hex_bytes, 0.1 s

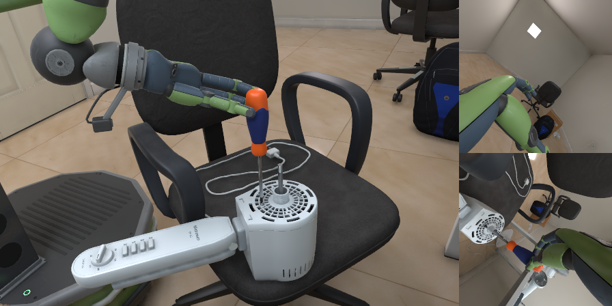R 2 214 484, 89 23 -39, 32 27 91, 23, tips 26 48 145, 24 87 145, 6 84 146. L -294 -27 1281, 96 27 -11, -15 12 -98, 118, tips 15 27 141, 23 -110 144, 6 -110 144. Camera 987, -5 52 86, 100 10 0

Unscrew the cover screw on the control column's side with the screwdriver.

7F9806808800800800EE5800800800800800800800800800800800800800800800000800800800800800800800800800
